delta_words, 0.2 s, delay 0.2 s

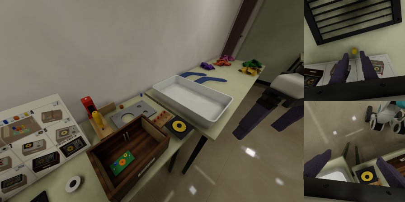R 309 249 172, 0 100 0, -98 0 -19, 128. L -528 468 31, 0 100 0, -73 0 -69, 32. Base. Camera 1306, 0 63 77, 100 0 0

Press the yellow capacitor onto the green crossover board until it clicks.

R right 0 L right 2 down 10 near 3 tipaway 0 B500500500
